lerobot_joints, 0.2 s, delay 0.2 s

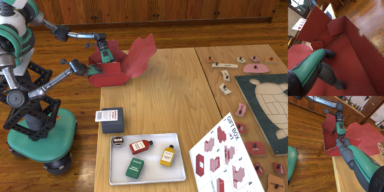R joints 27 44 -9 107 80 -87 -31, 458 -216 913, -10 11 -99, 50 86 5, 32, tips 55 104 74, 28 148 88, 4 153 102, -18 144 98, -40 122 87. L joints 45 16 -38 81 56 -71 -48, 557 20 815, 15 1 -99, -23 97 -2, 96, tips 16 12 122, 21 -105 124, 4 -106 126, -13 -107 122, -28 -105 102. Torso joints 246. Base. Camera 715 -1466 1892, 4 75 -66, 100 -6 -1
{"right_j1.pos": 27.3, "right_j2.pos": 44.1, "right_j3.pos": -9.2, "right_j4.pos": 107.3, "right_j5.pos": 80.5, "right_j6.pos": -86.8, "right_j7.pos": -30.8, "right_grip.pos": 33, "right_thumb_x.pos": 55.2, "right_thumb_y.pos": 103.6, "right_thumb_z.pos": 74.1, "right_index_x.pos": 27.8, "right_index_y.pos": 148.3, "right_index_z.pos": 87.6, "right_middle_x.pos": 4.1, "right_middle_y.pos": 153.2, "right_middle_z.pos": 101.9, "right_ring_x.pos": -17.6, "right_ring_y.pos": 144.4, "right_ring_z.pos": 97.5, "right_little_x.pos": -39.9, "right_little_y.pos": 121.8, "right_little_z.pos": 86.7, "left_j1.pos": 45.0, "left_j2.pos": 16.5, "left_j3.pos": -37.6, "left_j4.pos": 81.2, "left_j5.pos": 55.9, "left_j6.pos": -70.5, "left_j7.pos": -47.6, "left_grip.pos": 100, "left_thumb_x.pos": 15.8, "left_thumb_y.pos": 11.6, "left_thumb_z.pos": 122.1, "left_index_x.pos": 20.6, "left_index_y.pos": -105.4, "left_index_z.pos": 123.8, "left_middle_x.pos": 4.2, "left_middle_y.pos": -106.0, "left_middle_z.pos": 125.9, "left_ring_x.pos": -12.8, "left_ring_y.pos": -106.8, "left_ring_z.pos": 121.6, "left_little_x.pos": -28.1, "left_little_y.pos": -104.7, "left_little_z.pos": 102.0, "t1.pos": 246.4, "forward.pos": 0.0, "left.pos": 0.0, "turn_left.pos": 0.0}

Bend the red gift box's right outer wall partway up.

{"right_j1.pos": 29.0, "right_j2.pos": 50.1, "right_j3.pos": -4.0, "right_j4.pos": 97.3, "right_j5.pos": 85.7, "right_j6.pos": -92.2, "right_j7.pos": -38.7, "right_grip.pos": 33, "right_thumb_x.pos": 55.1, "right_thumb_y.pos": 103.6, "right_thumb_z.pos": 74.1, "right_index_x.pos": 27.9, "right_index_y.pos": 146.3, "right_index_z.pos": 91.1, "right_middle_x.pos": 4.1, "right_middle_y.pos": 153.3, "right_middle_z.pos": 101.8, "right_ring_x.pos": -17.6, "right_ring_y.pos": 143.7, "right_ring_z.pos": 98.1, "right_little_x.pos": -40.5, "right_little_y.pos": 123.3, "right_little_z.pos": 84.4, "left_j1.pos": 44.8, "left_j2.pos": 16.3, "left_j3.pos": -37.7, "left_j4.pos": 80.3, "left_j5.pos": 56.1, "left_j6.pos": -70.2, "left_j7.pos": -48.0, "left_grip.pos": 91, "left_thumb_x.pos": 18.1, "left_thumb_y.pos": 8.6, "left_thumb_z.pos": 122.6, "left_index_x.pos": 20.6, "left_index_y.pos": -105.3, "left_index_z.pos": 123.8, "left_middle_x.pos": 4.3, "left_middle_y.pos": -103.2, "left_middle_z.pos": 126.3, "left_ring_x.pos": -12.9, "left_ring_y.pos": -106.7, "left_ring_z.pos": 121.6, "left_little_x.pos": -28.8, "left_little_y.pos": -105.3, "left_little_z.pos": 101.9, "t1.pos": 246.0, "forward.pos": 0.0, "left.pos": 0.0, "turn_left.pos": 0.0}
